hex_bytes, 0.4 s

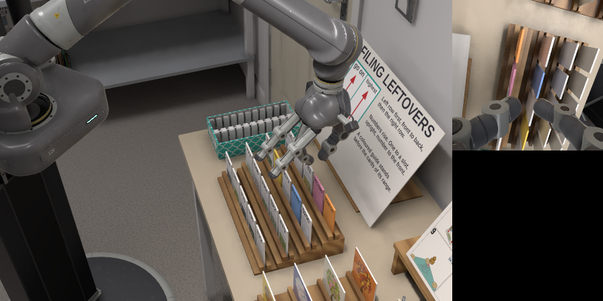R 153 916 1003, -8 100 -4, -90 -9 -43, 12, tips 0 -19 176, 30 125 157, 0 17 178, -30 125 157. Base. Camera 1946, -3 67 75, 100 5 0

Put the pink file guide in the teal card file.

7B87287EB7DE7C89D7EB4800800800800800800800800800800800800800800800
